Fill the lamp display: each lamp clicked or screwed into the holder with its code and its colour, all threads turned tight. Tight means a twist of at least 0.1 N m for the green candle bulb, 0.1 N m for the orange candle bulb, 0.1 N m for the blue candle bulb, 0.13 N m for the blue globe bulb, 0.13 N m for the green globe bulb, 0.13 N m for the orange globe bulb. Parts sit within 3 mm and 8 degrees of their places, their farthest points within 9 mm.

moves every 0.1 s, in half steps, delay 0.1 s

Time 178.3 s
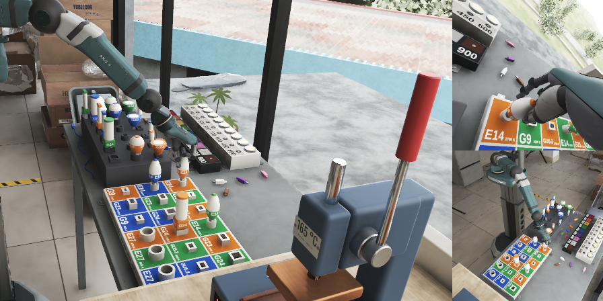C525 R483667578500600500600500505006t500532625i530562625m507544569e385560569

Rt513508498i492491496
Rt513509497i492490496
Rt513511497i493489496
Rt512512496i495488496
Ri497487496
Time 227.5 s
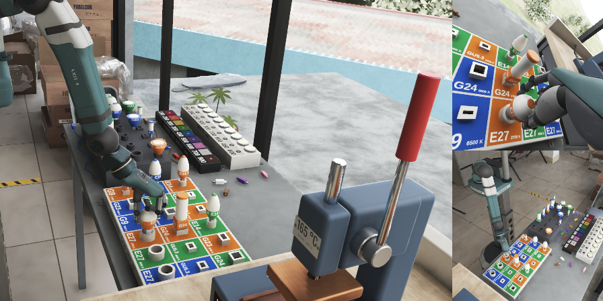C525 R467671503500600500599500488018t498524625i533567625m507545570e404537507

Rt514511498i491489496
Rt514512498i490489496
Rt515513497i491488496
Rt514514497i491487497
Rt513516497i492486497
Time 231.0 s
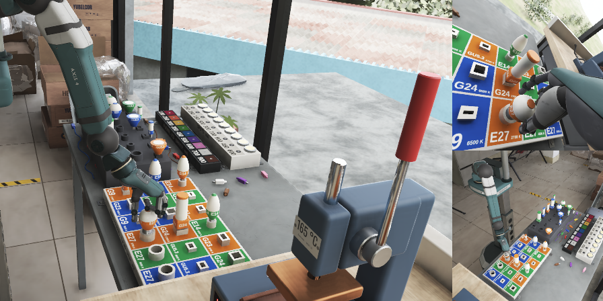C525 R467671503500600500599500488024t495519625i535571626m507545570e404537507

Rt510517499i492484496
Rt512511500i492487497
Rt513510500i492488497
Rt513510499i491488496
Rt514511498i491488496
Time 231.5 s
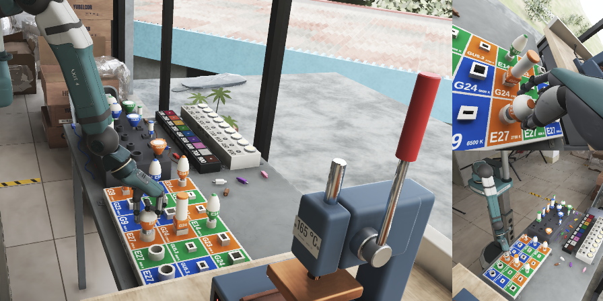C525 R467671503500600500599500488019t499522625i532568625m507545570e404537507

Rt515512498i491488496
Rt515514497i490487496
Rt515515497i491486496
Rt513516496i493485496
Rt510517496i496484497
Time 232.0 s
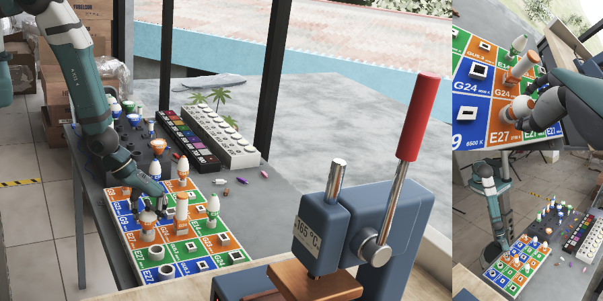C525 R467671503500600500599500488027t512517625i518573625m507545570e404537507

Rt504500499i497501500
Rt502497500i499504500
Rt500496500i499504500
R499500498t495497500i504502500
Rt487500500i513499500
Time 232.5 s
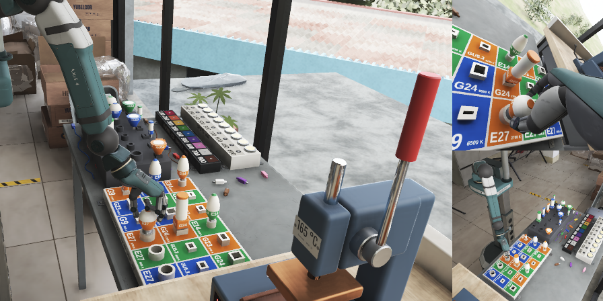C525 R467671503500600500599500488033t517514625i513578625m507545570e404537507

Rt481505500i519495500
Rt482508500i518493500
Rt491509500i509491500
Rt502513500i499488499
Rt509517500i492484497
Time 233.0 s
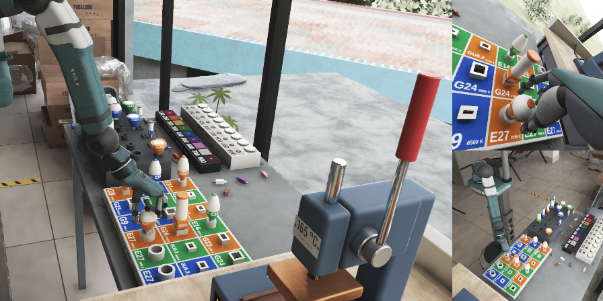C525 R466671503500600500599500488021t495521625i536569626m507545570e404537507

Rt513512500i492487497
hold
Rt513510499i492488496
Rt513511499i491488496
Rt514512498i490489496
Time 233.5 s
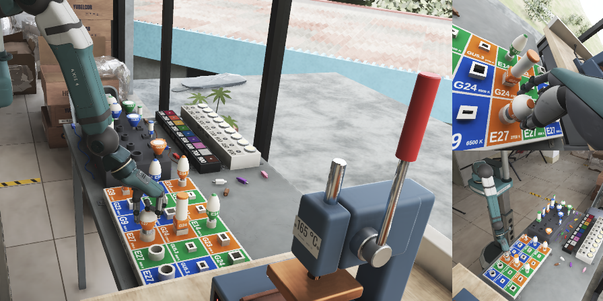C525 R467671503500600500599500488020t501522625i531568626m507545570e404537507

Rt514513497i490488496
Rt514514497i490487496
Rt513515496i492486496
Rt511516496i495485496
Rt504499499i496501500
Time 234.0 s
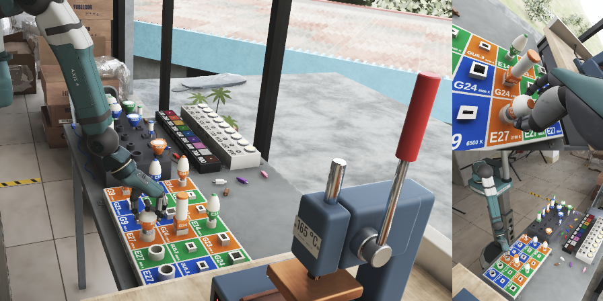C525 R467671503500600500599500488027t514518625i516573625m507545570e404537507

Rt502497500i498503500
Rt501495500i499505500
Rt498496500i502503500
Rt490498500i509501500
Rt482503500i517497500
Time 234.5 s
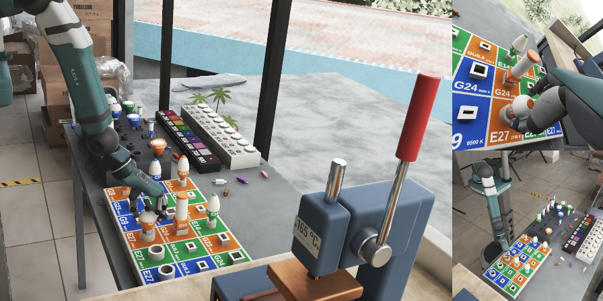C525 R466671503500600500599500488034t516513624i515578625m507545570e404537507

R500500500t480507500i519493500
Rt487509500i513492500
Rt498512500i503489499
Rt507516500i494486498
Rt510517499i491484496
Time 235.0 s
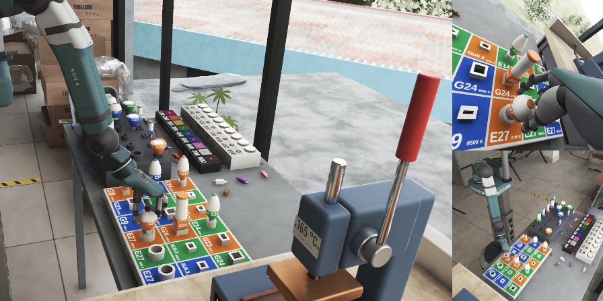C525 R467671503500600500599500488018t496523625i535568625m507545570e404537507

Rt513511500i492487497
Ri492488497
Rt514511499i491488496
Rt514512498i490488496
Rt515513497i490488496
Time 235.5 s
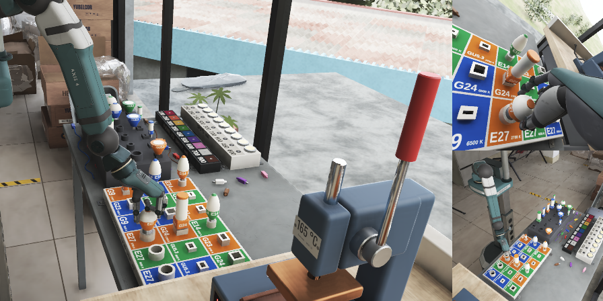C525 R467671503500600500599500488022t501520625i530570626m507545570e404537507

Rt515514497i491487496
Rt514516496i492486496
Rt512517496i494485496
Ri497484497
Rt502499500i497502500
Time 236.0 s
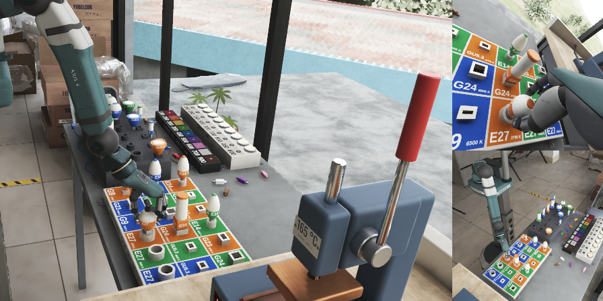C525 R467671503500600500599500488027t516517625i515574625m507545570e404537507

Rt501496500i499505500
Rt500495500
R500500500t494497500i506502500
Rt485501500i514499500
Rt479506500i519494500
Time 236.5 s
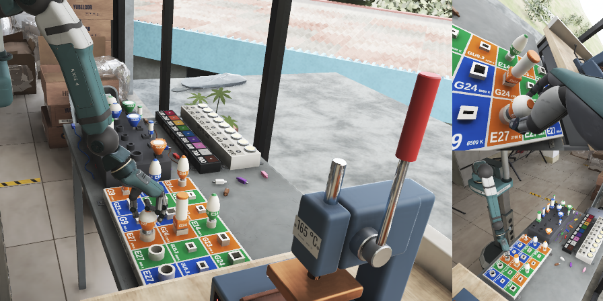C525 R467671503500600500599500488034t514513625i518578625m507545570e404537507

Rt482508499i516493500
Rt493510500i507491500
Rt504514500i497487498
Rt510517500i492484497
Rt513512500
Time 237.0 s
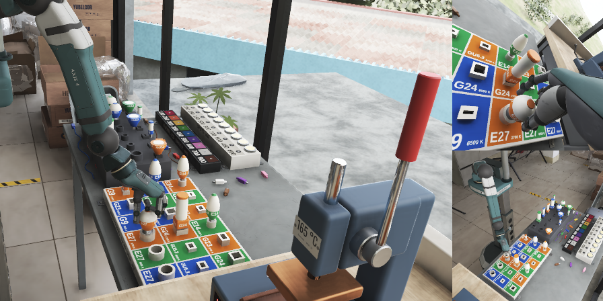C525 R467671503500600500599500488017t496524625i534567625m507545570e404537507

Rt513510500i493488497
Rt513510499i492488496
Rt514511498i491489496
Rt514512498i490489496
Rt515513497i490488496
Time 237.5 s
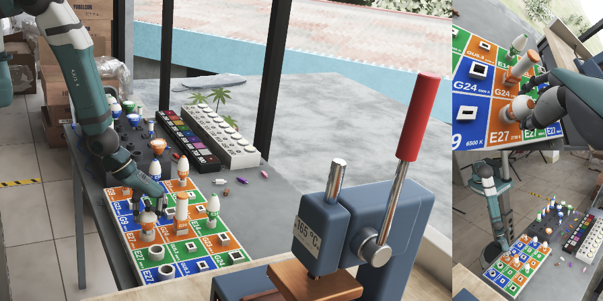C525 R467671503500600500599500488022t502520625i529570625m507545570e404537507

Rt515515497i491487497
Rt514516497i493486497
Ri495485497
Rt505500499i496501500
Rt502497499i498503500
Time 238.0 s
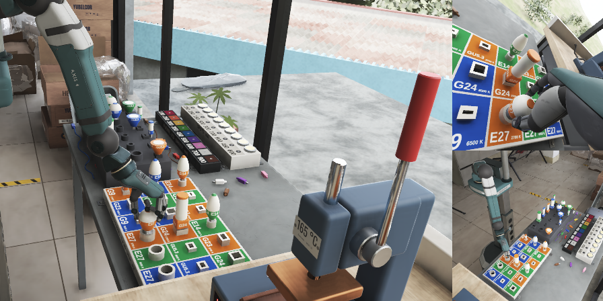C525 R467671503500600500599500488027t516517625i514574625m507545570e404537507

Rt501495499i499505500
Rt497497500i503503500
Rt489499500i511501500
Rt481504500i518496500
Rt481508500i519493500
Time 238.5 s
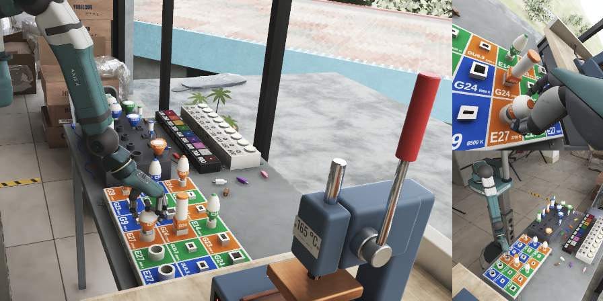C525 R467671503500600500599500488034t509513624i521578626m507545570e404537507

Rt489509500i511491499
Rt500513500i501488498
Rt508516500i493485497
Rt510516499i492485497
Rt512511500i492488497
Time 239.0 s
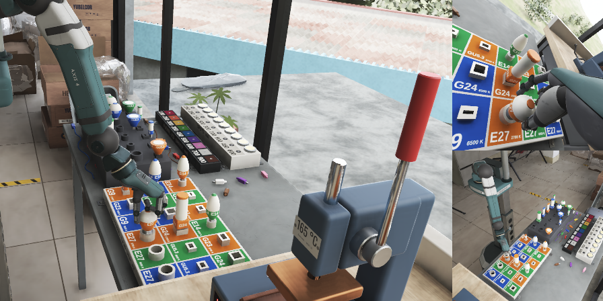C525 R467671503500600500599500488017t496524625i534567625m507545570e404537507

Rt513510500i492489497
Rt514511499i491489496
Rt515512498i491489496
Rt515513497i490488496
Rt515514497i491487497
